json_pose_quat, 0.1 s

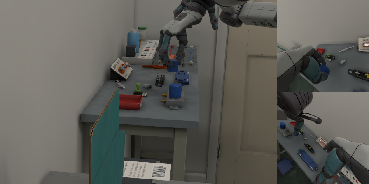R 593 -279 200, 0 0 -100, 100 0 0, 119, tips 21 -14 152, 30 130 154, 6 130 155. L 743 -47 113, 0 1 -100, -88 -47 0, 27, tips 23 -34 153, 34 -82 154, 9 -82 154. Base. Camera 1140 1418 418, -18 -95 -27, -98 18 3
{"right": {"position": [0.593, -0.279, 0.200], "rotation": [0.000, 0.707, 0.707, 0.000], "gripper": 0.119, "thumb": [0.021, -0.014, 0.152], "index": [0.030, 0.130, 0.154], "middle": [0.006, 0.130, 0.155]}, "left": {"position": [0.743, -0.047, 0.113], "rotation": [0.004, -0.858, 0.513, 0.003], "gripper": 0.027, "thumb": [0.023, -0.034, 0.153], "index": [0.034, -0.082, 0.154], "middle": [0.009, -0.082, 0.154]}, "base": [0.000, 0.000, 0.000]}

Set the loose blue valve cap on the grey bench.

{"right": {"position": [0.593, -0.279, 0.201]}, "left": {"position": [0.742, -0.064, 0.087], "rotation": [0.003, -0.858, 0.514, 0.002], "gripper": 0.013, "thumb": [0.024, -0.056, 0.147], "index": [0.033, -0.073, 0.152], "middle": [0.008, -0.072, 0.151]}}
